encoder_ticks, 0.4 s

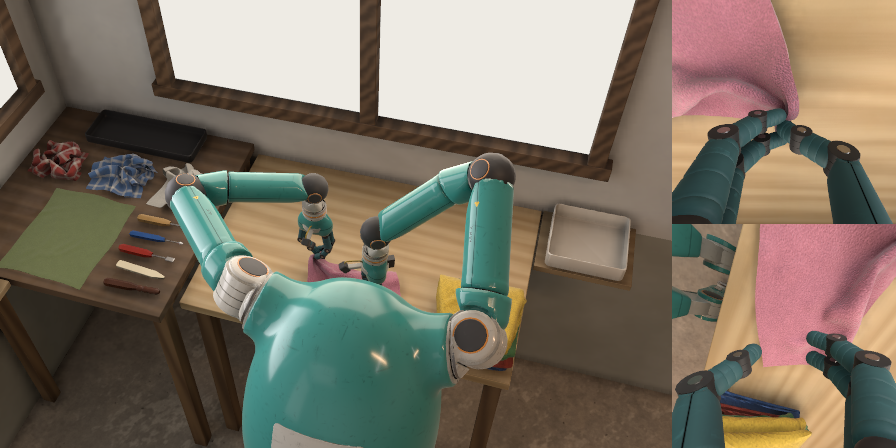R joints 138 28 -112 120 99 -46 83, 323 36 860, 5 3 -100, 88 47 5, 45, tips 0 -32 146, 12 30 147, -12 30 147. L joints 83 70 -70 117 82 -81 -26, 434 219 824, 0 1 -100, 4 100 1, 0, tips 0 1 141, 12 -6 146, -12 -2 143. Torso joints 430. Base. Camera -783 -255 2407, 63 21 -75, 30 -95 -2
3624,2361,769,3411,3179,1519,2995,45,0,-32,146,12,30,147,-12,30,147,2991,2849,1255,3381,2980,1122,1748,0,0,1,141,12,-6,146,-12,-2,143,430,0,0,2048

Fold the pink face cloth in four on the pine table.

3589,2423,747,3417,3155,1519,2813,45,0,-31,146,12,30,147,-12,30,147,2998,2812,1249,3287,2982,1128,1657,0,0,-12,133,12,9,138,-12,8,138,430,0,0,2048
